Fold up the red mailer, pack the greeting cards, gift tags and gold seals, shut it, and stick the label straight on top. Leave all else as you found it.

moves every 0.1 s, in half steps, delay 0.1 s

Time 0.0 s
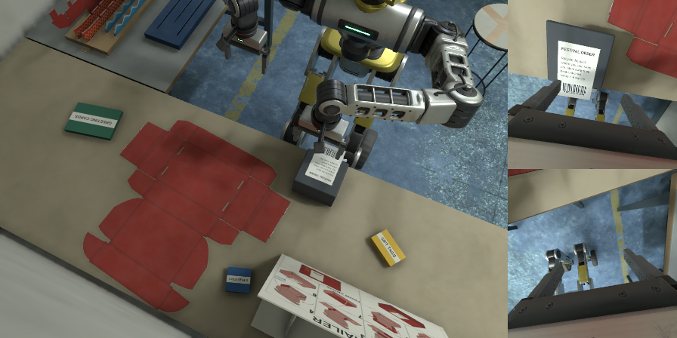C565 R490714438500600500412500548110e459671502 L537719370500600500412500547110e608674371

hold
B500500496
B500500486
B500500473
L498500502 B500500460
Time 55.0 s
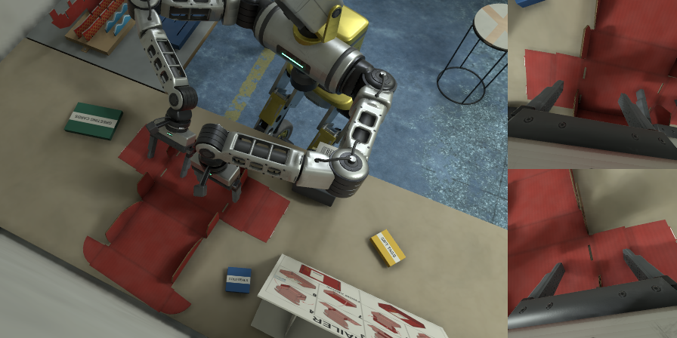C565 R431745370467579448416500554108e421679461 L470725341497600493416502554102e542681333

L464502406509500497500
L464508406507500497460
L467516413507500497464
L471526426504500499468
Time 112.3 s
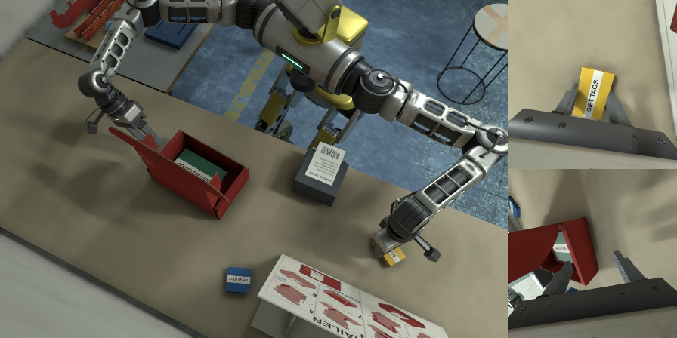C565 R423731383548582469431557545076e419688468 L581741308505599490411500454049e634698357

L480406511500512500500
L453428526500520500500
L424458539500528500500
L411482545500532498500
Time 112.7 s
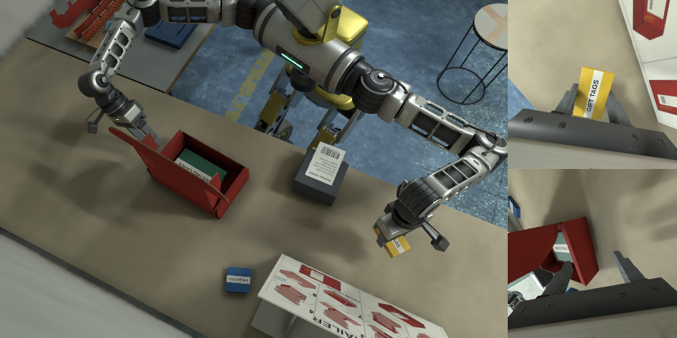C565 R423731383547582469431557545076e419688468 L574724312503599490406500465049e628696349

L406496548502532500500
L406500550502532500500
L406500550500532500500e441482457
L406502550500532500500
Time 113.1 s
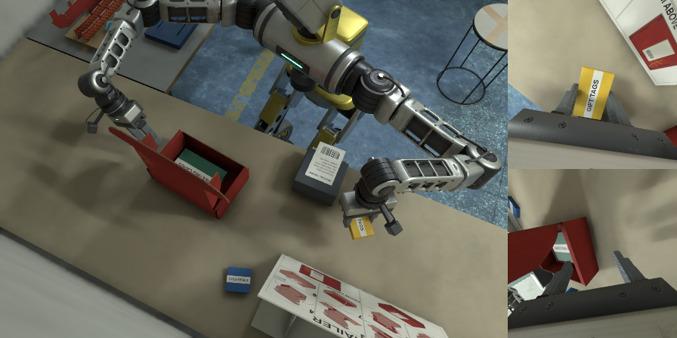C565 R423731383547582469431557545076e419688468 L553723322502599489401501489049e616693339

L406500550500532502500
L404502550502532502500
L406500550502532500500
L406500550500532500500
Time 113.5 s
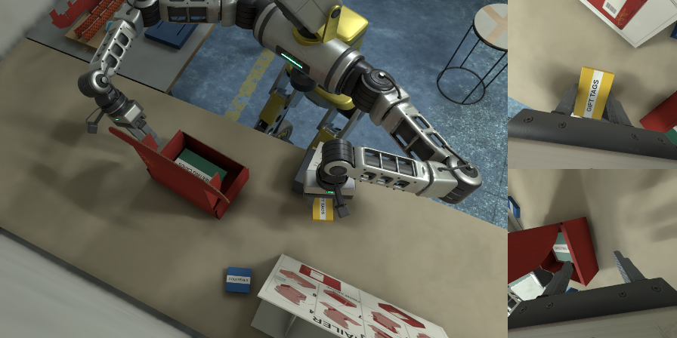C565 R423731383547582469431557545076e419688468 L532723333499599489401500514049e598689329

L406500550500532502500
L406500548500530502500e401482486
L406500550500530500500e402482493
L407498552500532500500e398488500
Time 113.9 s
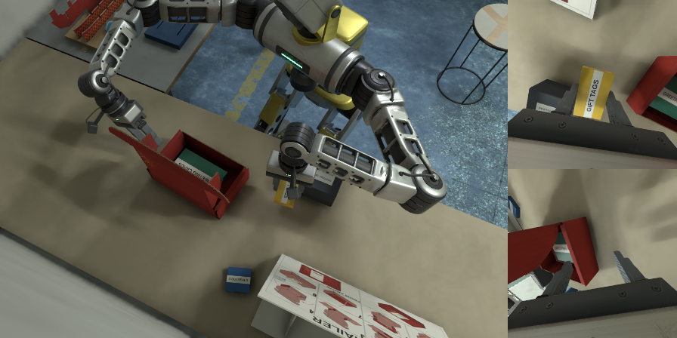C565 R423731383547582469431557545076e419688468 L511723343497599490407501536049e575686325

L409500553502532500500e401488509
L409500555502522502500
L411500557500510502500
L411500557
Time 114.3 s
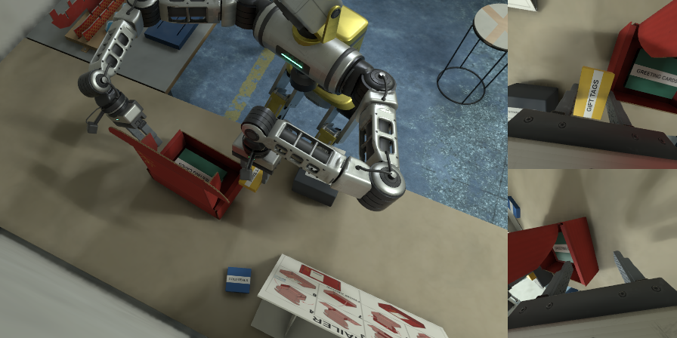C565 R423731383547582469431557545076e419688468 L490723355495599491416500554049e553683328

L409502555
L406508548
L404514540
L405516534
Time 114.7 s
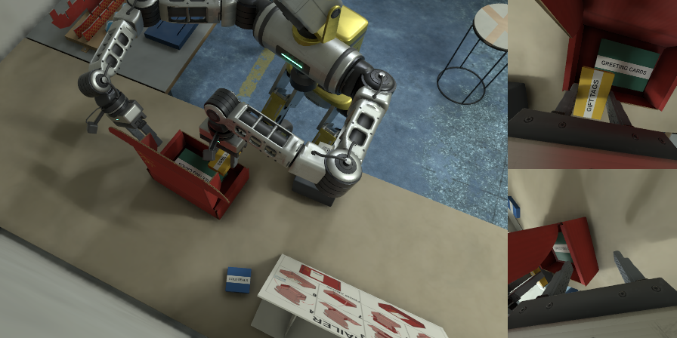C565 R423731383547582469431557545076e419688468 L470724366495599491416501554049e532683338

L410516529
L423514521
L442510516
L468506508
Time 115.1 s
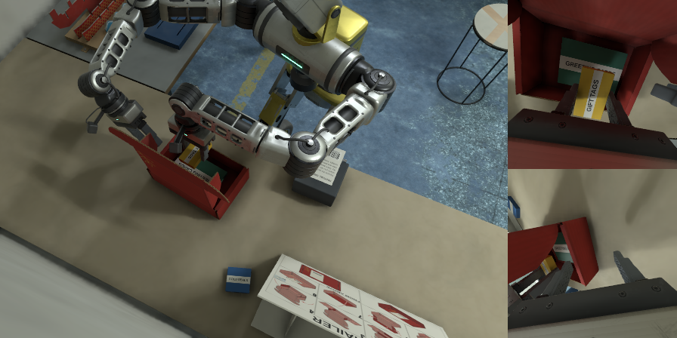C565 R423731383547582469431557545076e419688468 L452727372495599491416501554049e519684349

L490502500
hold
hold
hold
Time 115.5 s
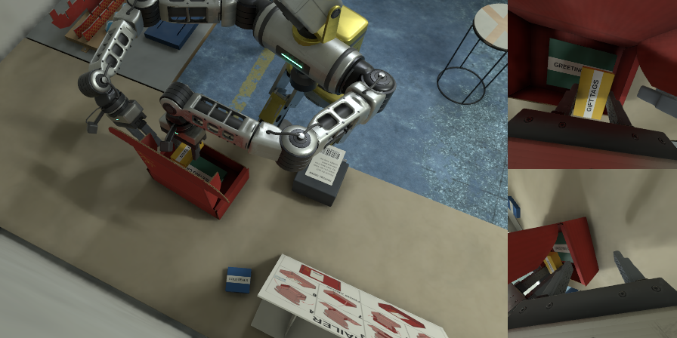C565 R423731383548582469431557545076e419688468 L449728373494599491416500554049e518684350

L498522498
L498542498500502500500
L498550498
L498546498
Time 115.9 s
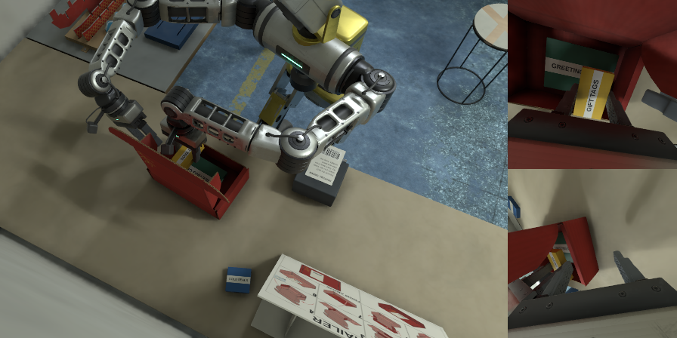C565 R423731383548582469431557545076e419688468 L449734372494599491416500555049e518688349

L500538500
L500528500
L500518500
L500510500500500500510
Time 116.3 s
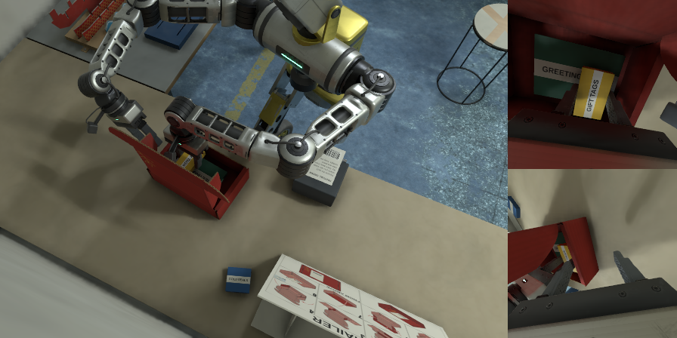C565 R423731383548582469431557545076e419688468 L449742372494599491416500555049e518691349

L500504500500500500507
hold
hold
hold
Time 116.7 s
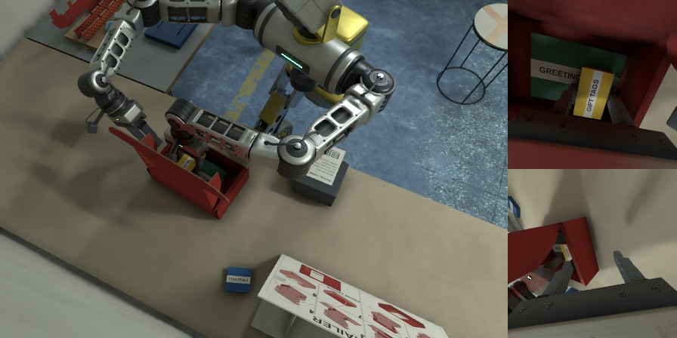C565 R423731383548582469431557545076e419688468 L449742372494599491416500555056e518691349

hold
L500462500
L504424501
L518408499
L538416493
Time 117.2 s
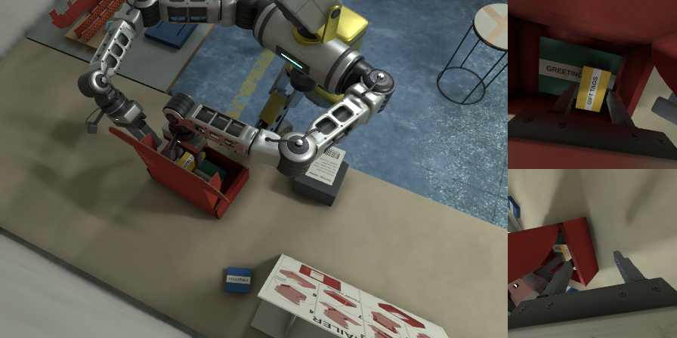C565 R423731383548582469431557545076e419688468 L449732372494599491416500555056e519685349

L569448480
L593482470
L602498461
L603500458
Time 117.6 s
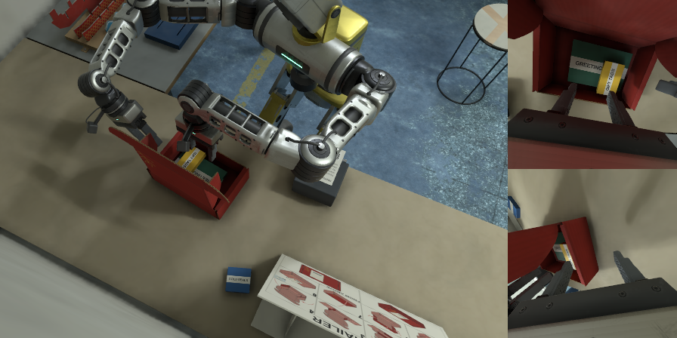C565 R423731383548582469431557545076e419688468 L466722367494599491416500555056e534682337

L599502449
L594504440
L589504433
L582506425
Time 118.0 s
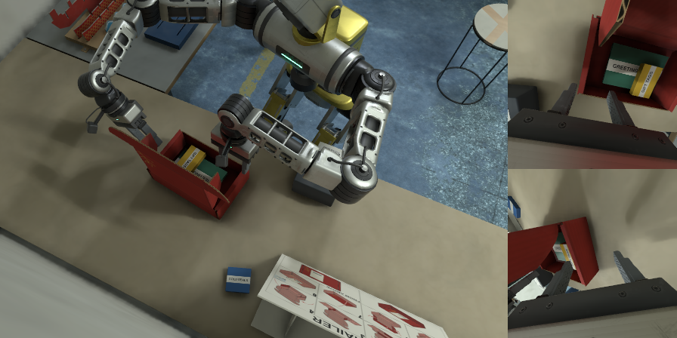C565 R423731383548582469431557545076e419688468 L487722356494599491416500555056e556685328

L566516414
L546524405e575518489
L524532401e552516495
L504536399500498498507
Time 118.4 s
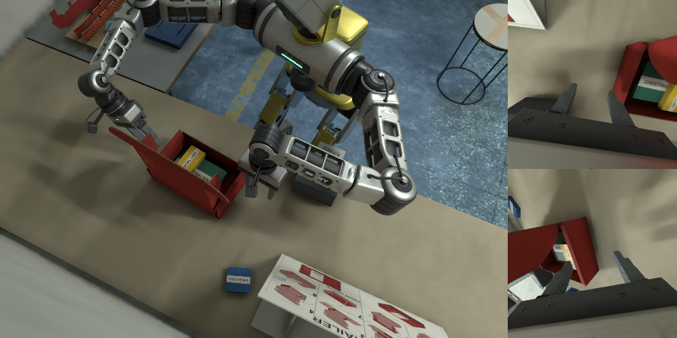C565 R423731383548582469431557545076e419688468 L500726337494599491416500555056e572689325

L490538397500486500500
L480536397498472500513
L463528402498464500500
L446520407498462500507
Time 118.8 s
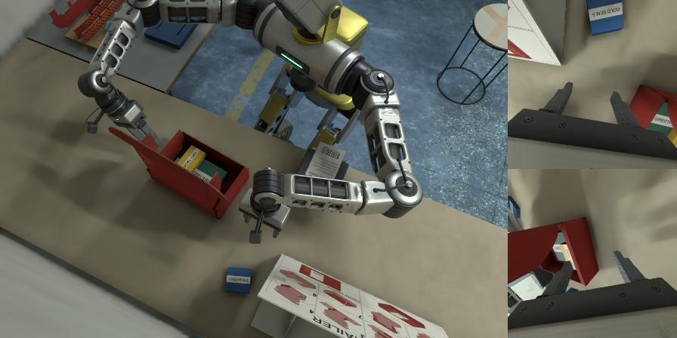C565 R423731383547582469431557545076e419688468 L498734314496600491410500543070e569692325

L441512410498464500500
L442508414498466502505
L455504425498470502500
L470500442498476502500
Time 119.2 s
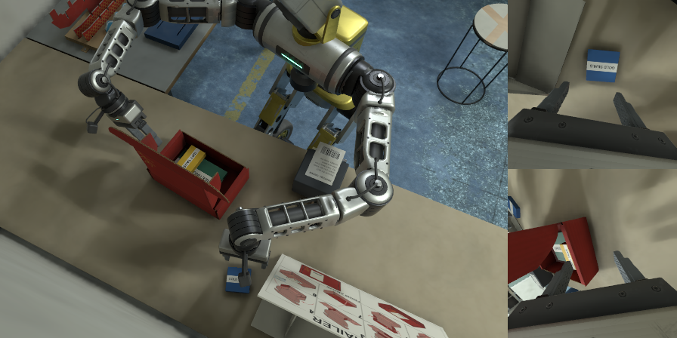C565 R423731383547582469431557545076e419688468 L486737295499600490402500518082e551692328

L484498467
L492498488498496500500
hold
L498500502
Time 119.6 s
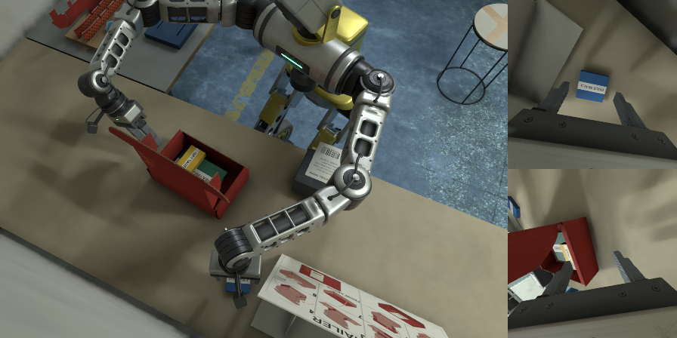C565 R423731383547582469431557545076e419688468 L484737289500599490400501510082e546691330

hold
hold
L500516502500500502500
L500534502
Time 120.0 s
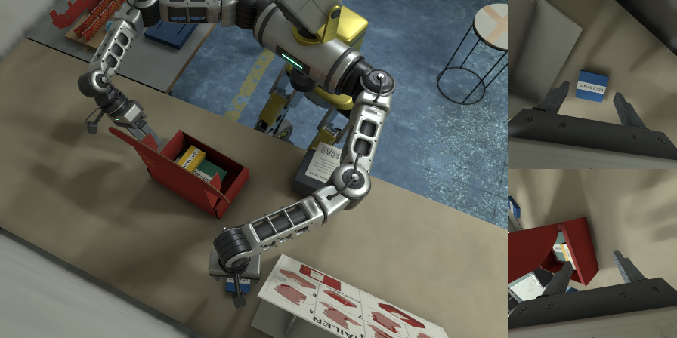C565 R423731383548582469431557545076e419688468 L484737289499599489400500510082e547692329

L500542500
L498540502
L500528502
L500514500
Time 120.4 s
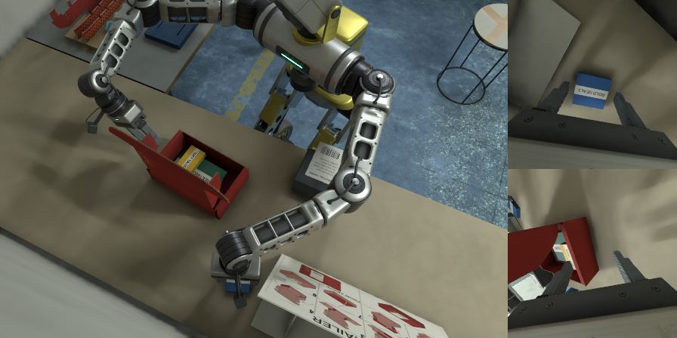C565 R423731383548582469431557545076e419688468 L483746289499599490400500510082e548696329

L500504498
L500502500
hold
L500500500500500500460
